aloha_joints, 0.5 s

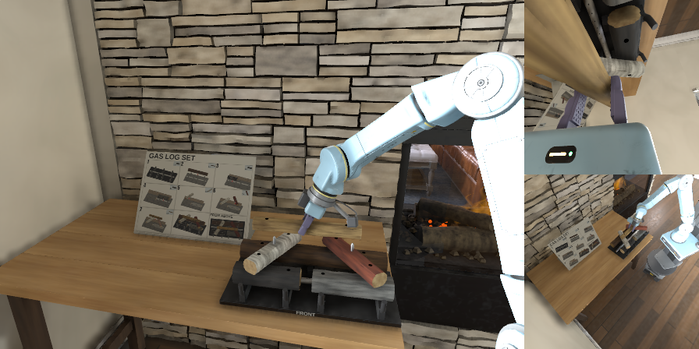R joints 55 27 37 110 -6 36 -57, 539 -184 194, 38 15 -91, -37 93 0, 35. Torso joints 488. Base. Camera 189 520 615, 52 -78 -33, -84 -55 -2
[0.968, 0.463, 0.641, 1.915, -0.109, 0.626, -0.996, 0.49, 0.488, 0.000, 0.000, 0.000]

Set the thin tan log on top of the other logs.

[1.018, 0.476, 0.653, 1.942, -0.099, 0.604, -1.043, 0.36, 0.488, 0.000, 0.000, -0.001]
